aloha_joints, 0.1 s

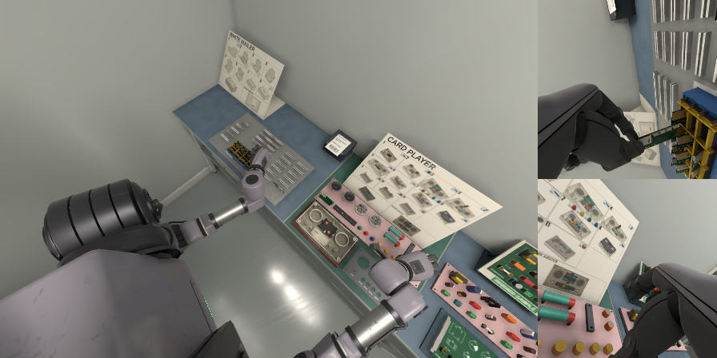R joints 12 -4 90 150 47 -156, 620 -190 139, 34 -19 -92, 88 -27 39, 96, tips 15 -12 123, 26 105 124, 5 106 125, -16 106 122, -40 102 103. L joints -15 9 100 -60 -55 8, 386 470 162, -5 90 -44, -100 -5 1, 0, tips 22 -39 124, 21 -54 125, 5 -36 72, -11 -33 67, -26 -32 63. Torso joints 578. Base. Camera 193 51 869, 23 36 -90, 84 -55 0
[-0.265, 0.158, 1.739, -1.042, -0.961, 0.140, 0.00, 0.022, -0.039, 0.124, 0.021, -0.054, 0.125, 0.005, -0.036, 0.072, -0.011, -0.033, 0.067, -0.026, -0.032, 0.063, 0.211, -0.073, 1.568, 2.626, 0.817, -2.723, 1.00, 0.015, -0.012, 0.123, 0.026, 0.105, 0.124, 0.005, 0.106, 0.125, -0.016, 0.106, 0.122, -0.040, 0.102, 0.103, 0.578, 0.000, 0.000, 0.000]

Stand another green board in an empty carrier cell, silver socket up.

[-0.285, 0.170, 1.686, -1.055, -0.893, 0.232, 0.01, 0.023, -0.045, 0.122, 0.021, -0.048, 0.123, 0.005, -0.036, 0.073, -0.011, -0.032, 0.067, -0.025, -0.032, 0.062, 0.212, -0.072, 1.567, 2.626, 0.817, -2.723, 1.00, 0.015, -0.012, 0.123, 0.026, 0.105, 0.124, 0.005, 0.106, 0.125, -0.016, 0.106, 0.122, -0.040, 0.102, 0.103, 0.578, 0.000, 0.000, 0.000]
